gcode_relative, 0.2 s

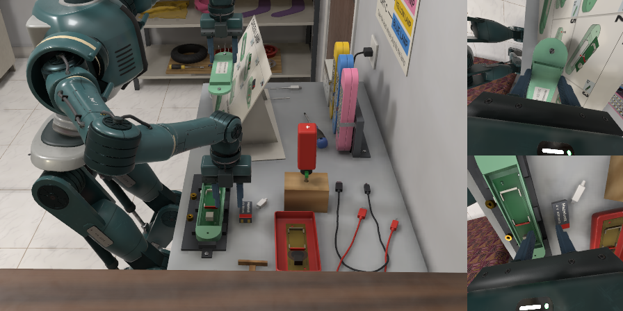R 382 -269 835, 1 0 -100, 100 0 1, 42. L 352 127 1020, 0 0 -100, 100 0 0, 52. Base. Camera 468 -1212 1638, -6 81 -58, 100 5 -3

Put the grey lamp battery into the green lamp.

T1 G91 G1 X23.6 Y9.8 Z0.5
T2 G91 G1 X0.0 Y0.0 Z0.0 A0.0 B0.0 C0.0 S41.9
